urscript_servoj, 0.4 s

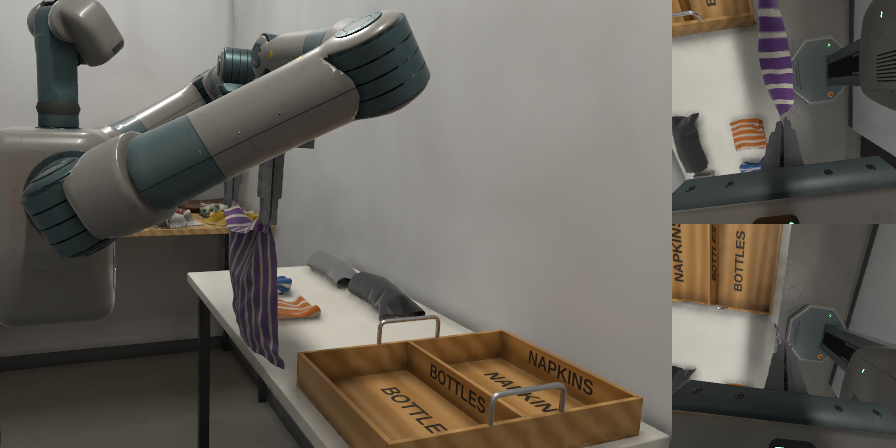R joints 121 35 -84 129 -53 92 6, 366 -125 284, -4 -1 -100, -100 0 4, 2. L joints 118 34 -80 129 126 -94 9, 365 120 284, -4 1 -100, -100 -1 4, 2. Torso joints 605. Base. Camera 49 -1138 445, 39 91 -16, 92 -39 4
servoj([2.1034, 0.6163, -1.4593, 2.2579, -0.9246, 1.6082, 0.1050]) # right
rq_move(251) # right
servoj([2.0596, 0.5952, -1.4012, 2.2581, 2.2051, -1.6423, 0.1592]) # left
rq_move(251) # left
set_torso([0.605])
set_base([0.000, 0.000, 0.0000])

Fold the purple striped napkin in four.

servoj([2.1052, 0.6182, -1.4546, 2.3121, -0.9082, 1.5775, 0.1474]) # right
rq_move(255) # right
servoj([2.0604, 0.5945, -1.3949, 2.3110, 2.2230, -1.6121, 0.2055]) # left
rq_move(255) # left
